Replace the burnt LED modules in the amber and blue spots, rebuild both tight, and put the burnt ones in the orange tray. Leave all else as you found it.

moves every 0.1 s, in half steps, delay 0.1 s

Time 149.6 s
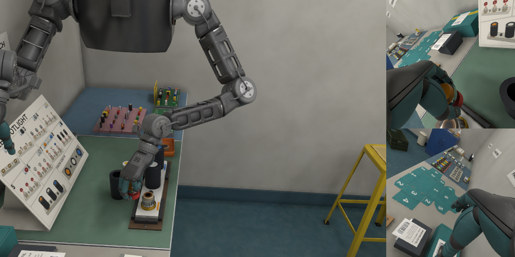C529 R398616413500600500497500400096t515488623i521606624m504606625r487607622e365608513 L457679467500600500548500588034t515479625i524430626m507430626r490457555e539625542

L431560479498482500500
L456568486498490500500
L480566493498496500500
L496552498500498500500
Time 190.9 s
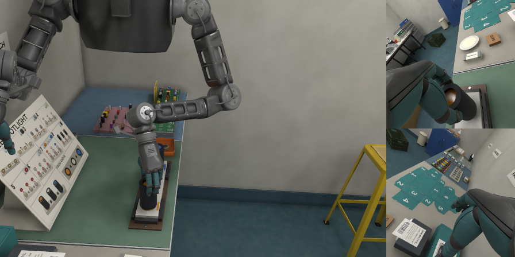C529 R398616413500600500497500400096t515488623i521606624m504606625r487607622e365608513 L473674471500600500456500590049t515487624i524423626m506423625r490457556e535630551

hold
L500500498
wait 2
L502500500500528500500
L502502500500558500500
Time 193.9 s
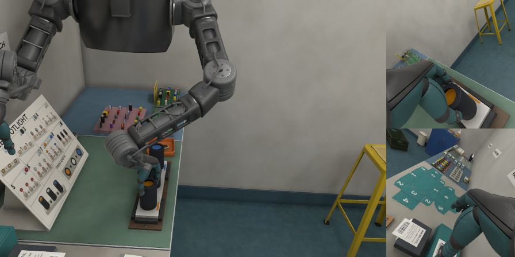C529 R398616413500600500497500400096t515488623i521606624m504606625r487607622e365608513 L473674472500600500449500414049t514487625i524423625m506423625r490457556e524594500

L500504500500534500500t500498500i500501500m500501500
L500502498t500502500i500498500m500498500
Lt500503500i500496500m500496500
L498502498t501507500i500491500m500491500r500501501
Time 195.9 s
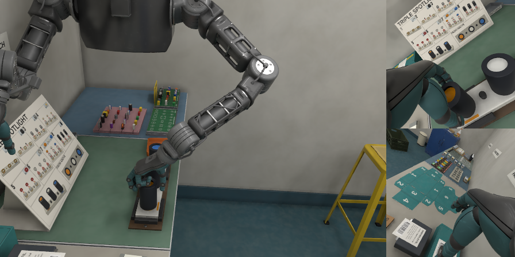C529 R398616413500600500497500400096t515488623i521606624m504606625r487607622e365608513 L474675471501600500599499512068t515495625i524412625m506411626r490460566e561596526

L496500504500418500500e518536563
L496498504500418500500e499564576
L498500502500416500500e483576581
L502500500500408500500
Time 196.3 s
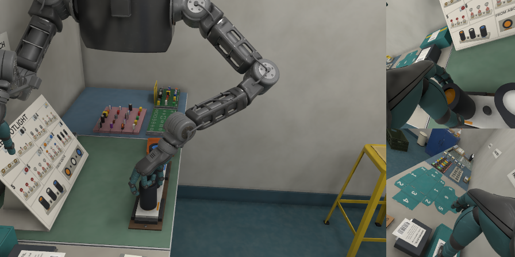C529 R398616413500600500497500400096t515488623i521606624m504606625r487607622e365608513 L473674472500600501575499566068t515495625i524412625m506411626r490460566e562607541

L502500500498398498500
L500500498498390498500
L500500500500386500500
L502500500500384498500
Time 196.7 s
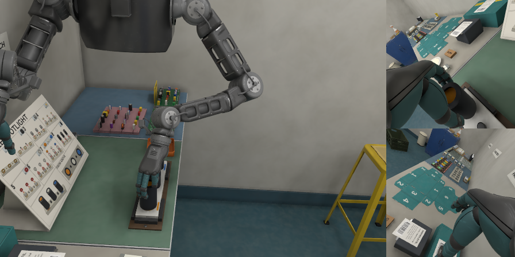C529 R398616413500600500497500400096t515488623i521606624m504606625r487607622e365608513 L474674472499600500508500600068t515495625i524412625m506411626r490460566e549623553

L502500500500384498500
L498500500500384498500t500496500i499505500m500505500e368552501
L498500502502384498500
L496500502502394496500t500496500i500505500m500505500
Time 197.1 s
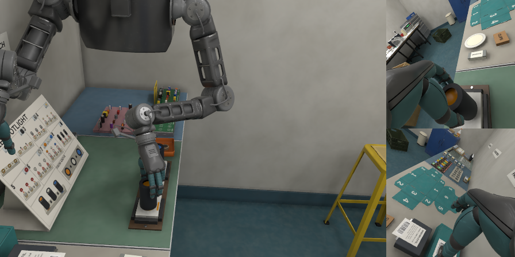C529 R398616413500600500497500400096t515488623i521606624m504606625r487607622e365608513 L474674472499600499431500573062t515492625i523416625m506415626r490460566e523635555

L494502502502418498500t500496500i500505500m500505500
L496500502502446498500t500496500i500505500m500505500
L500500502502474498500t500496500i500505500m500506500
Lt500501500i500505500m500506500
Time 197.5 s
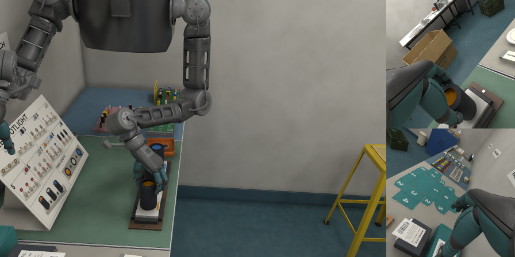C529 R398616413500600500497500400096t515488623i521606624m504606625r487607622e365608513 L474674472500600500407500537053t515490625i524421625m506421626r490460566e507636552

Li500505500m500506500
Lt500499500i500501500m500501500
Lt501491500i500502500m500502499r500500499
Lt501484499i499504499m500505498r500500497
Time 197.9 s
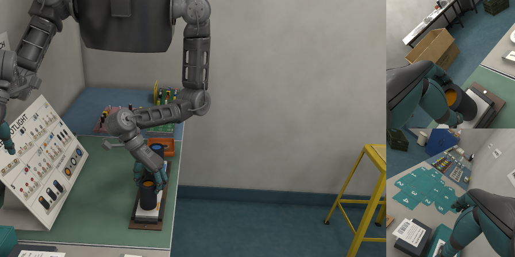C529 R398616413500600500497500400096t515488623i521606624m504606625r487607622e365608513 L474674472500600500407500537052t515491625i524423625m506424626r490460566e507636552

L498500500t501481498i499508499m500509498
Li499509499m500509498r500500497
L498498498t501482497i499511498m500510497r500500497
Lr500500497
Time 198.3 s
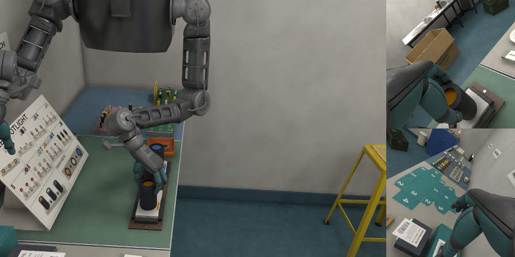C529 R398616413500600500497500400096t515488623i521606624m504606625r487607622e365608513 L474674472500600500407500537049t515488625i524423625m506424626r490460562e507636552

Lr500500497
hold
Li499509499r500499497
L498498498500502500500
L500498498500526500500e534498501
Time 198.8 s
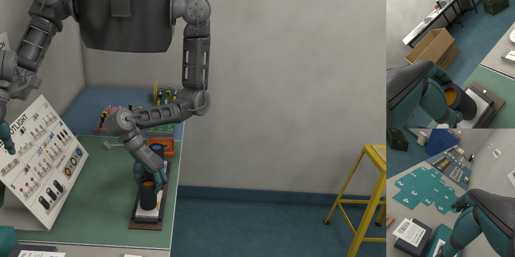C529 R398616413500600500497500400096t515488623i521606624m504606625r487607622e365608513 L474674472500600500407500537049t515488624i524424625m506424625r490459558e507636552

L500498498500554500500t502482498r500499499
L502500498498584502500
L502500496500602502500e622478512
L500498498500612500500r499499499
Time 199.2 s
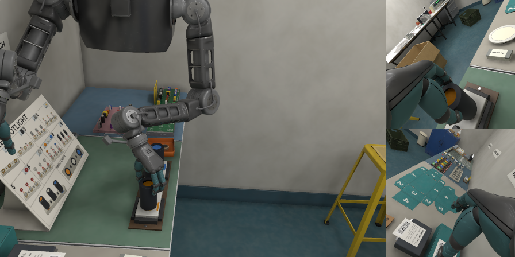C529 R398616413500600500497500400096t515488623i521606624m504606625r487607622e365608513 L474675472500600500433500574049t515488624i524424625m506425625r490458556e526634554

L498500498500616500500
L496500500500616502500e623436484
L496500500500614502500
L496500502502610502500
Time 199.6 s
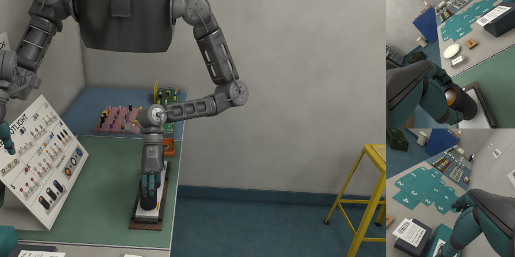C529 R398616413500600500497500400096t515488623i521606624m504606625r487607622e365608513 L473675471501600500509500600049t516488624i524423625m506425625r489457556e550622551

L496500502502608502500
L498500502502598502500
L500500502502588502500
L500500502502584502500e516444439
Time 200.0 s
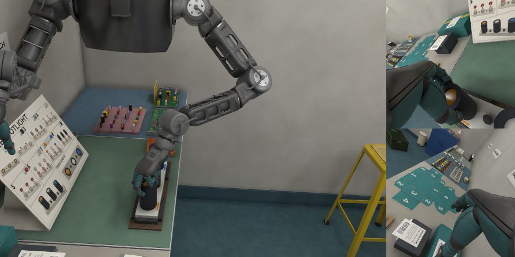C529 R398616413500600499497499400096t515488623i521606624m504606625r487607622e365608513 L473674471501600500574499567049t515488624i524423626m506424625r489457556e561607540

L500500502500582502500
L502500500500582500500
L500500500502584500500t499482498
L500500500502594500500
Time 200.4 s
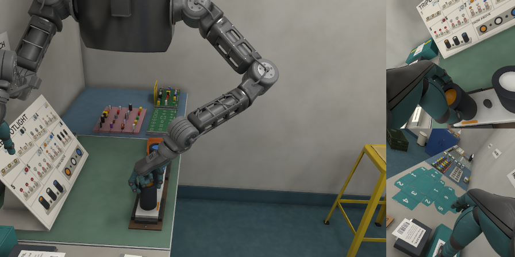C529 R398616413500600500497500400096t515488623i521606624m504606625r487607622e365608513 L473675471501600500599499514049t516488624i524423626m506424625r489457556e559602529

L500500502500606500500
L502500500500612500500
L502500500500614500500
L502500500500616500500
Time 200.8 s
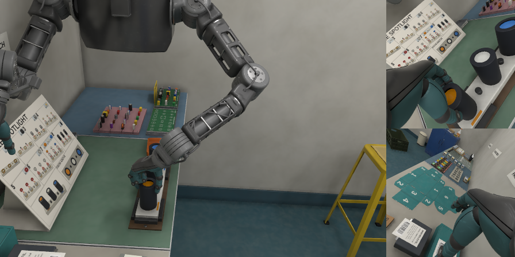C529 R398616413500600500497500400096t515488623i521606624m504606625r487607622e365608513 L472675472500600500581500442049t515487625i524423626m506424625r489457556e545603516

L502500500500618498500e416478431
L502500498500616498500
L504500498500616498500e428474451
L504500498500616498500
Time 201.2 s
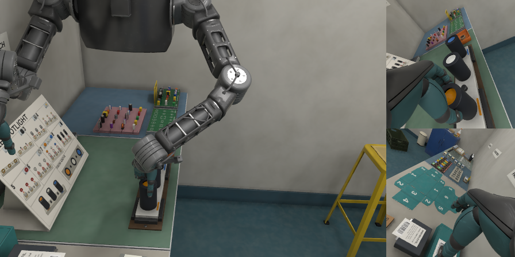C529 R398616413500600500497500400096t515488623i521606624m504606625r487607622e365608513 L473675472499600500512500401049t515487625i524423626m506424625r489457556e530598504

L504500498500614498500
L502500498500598498500e465472475
L502500498500576498500t501487499i499508499m500508499e477464475
L500500496500542498500t500496500i500503500m500503500
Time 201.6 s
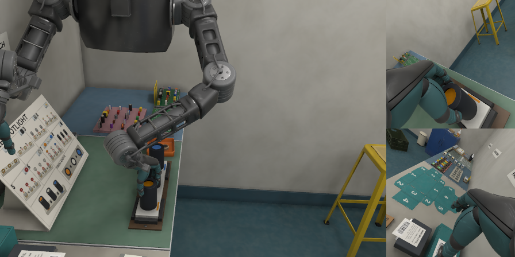C529 R398616413500600500497500400096t515488623i521606624m504606625r487607622e365608513 L473675472500600500440500420049t514487624i524423626m506424625r489457556e522593499

Lt500501500i500499500m500499500
Lt500503500i500497500m500497500
L498500496t501505500i500495500m500495500
L498500498498498500500t501509500i500489500m500488499r500502504
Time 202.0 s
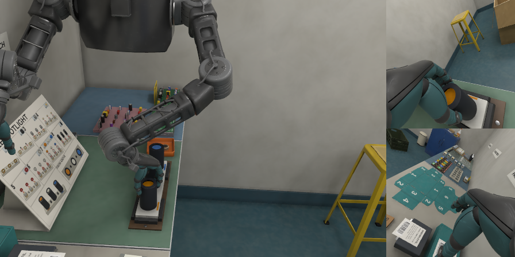C529 R398616413500600500497500400096t515488623i521606624m504606625r487607622e365608513 L473675472500600501431501427054t514490625i524420626m506421626r489457556e521592498

L498500500498494500500t501505500i500492500m501488499r500501505
L500500500500468500500m500494500r500500506
L500500500500438500500t500499500m501500500r501501506
L500500500500410500500m500502500
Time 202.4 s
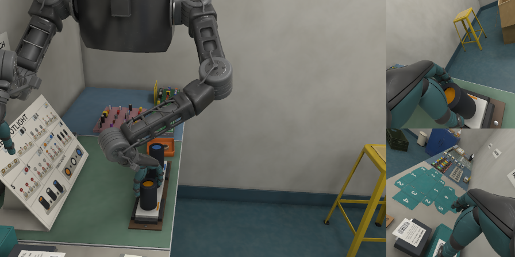C529 R398616413500600500497500400096t515488623i521606624m504606625r487607622e365608513 L473675471500600500444500417070t515496625i524412626m506410625r489458561e522593499

L500500500500394500500r500501503e543516522
L502500498500386500500
L502500498500386500500r500500501
L502500500500386500500e580512545
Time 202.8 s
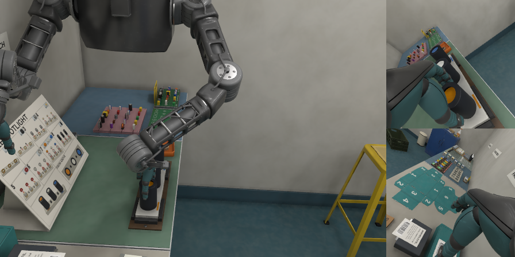C529 R398616413500600500497500400096t515488623i521606624m504606625r487607622e365608513 L473675471500600500506500400068t515495625i524412626m506411625r490460565e530596503

L500500500500386500500
L500500500500386502500
L500500502500386502500e588500565
L502500502500390500500
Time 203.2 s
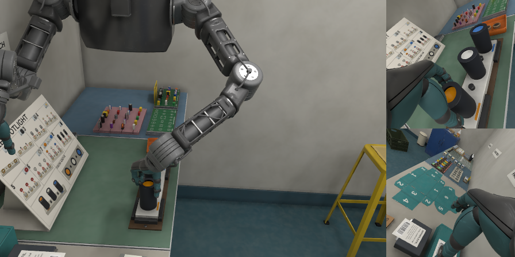C529 R398616413500600500497500400096t515488623i521606624m504606625r487607622e365608513 L473675471501600500584500446068t515495625i524412626m506411625r490460566e551598517

L500498502498398500500
L498500502498406500500
L498500504498414502500e536504551
L498500504500418502500e520532563
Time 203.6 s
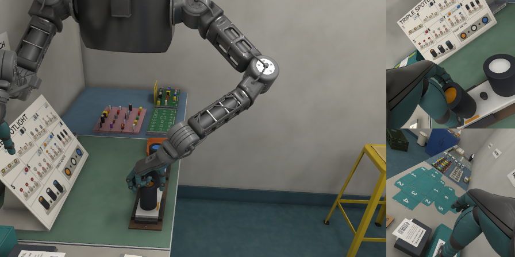C529 R398616413500600500497500400096t515488623i521606624m504606625r487607622e365608513 L473675471501600500599499515068t515495625i524412626m506411625r490460566e562597528

L496500504500416502500e503560576
L498500502500412500500e485576584
L500500500500408498500
L502500500500400498500e451578570
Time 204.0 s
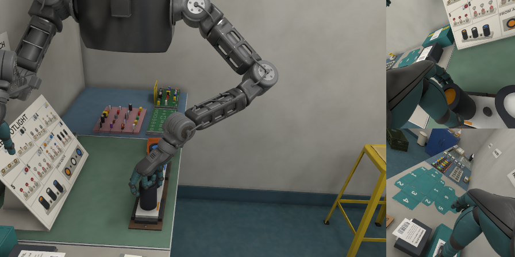C529 R398616413500600500497500400096t515488623i521606624m504606625r487607622e365608513 L473675472500600501572499570068t515495625i524412626m506411625r490460566e560611544

L502500498498392500500
L502500500498386500500
L500500500500384498500e391576534
L500500500500384498500
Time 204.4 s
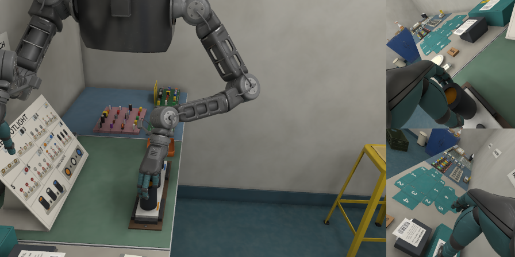C529 R398616413500600500497500400096t515488623i521606624m504606625r487607622e365608513 L474675472499600500502500600068t515495625i524412626m506411625r490460566e543627555

L498500500500384498500t500496500i500504500m500505500
L496500504502384498500e362540493
L494500504502390498500m500505500
L494500500502412496500t500497500i500504500m500505500
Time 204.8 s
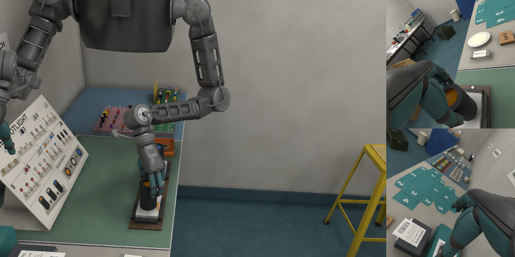C529 R398616413500600500497500400096t515488623i521606624m504606625r487607622e365608513 L474675472499600499427500569061t515492625i524415626m506416625r490460566e516636555

L494500502502440498500t500497500i500504500m500505500
L496500502502470498500t500496500i500504500m500505500
Lt500496500i500505500m500505500
Lt500496500i500505500m500501500
